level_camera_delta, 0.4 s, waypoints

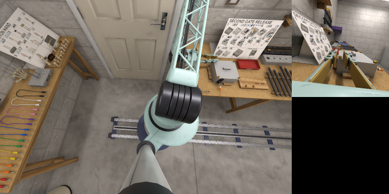R 575 707 621, 100 0 -5, -5 1 -100, 26. Base. Head -45 69. Camera 1627, 0 93 36, 100 0 0

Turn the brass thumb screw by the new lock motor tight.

R503462499496495517500 B500500500
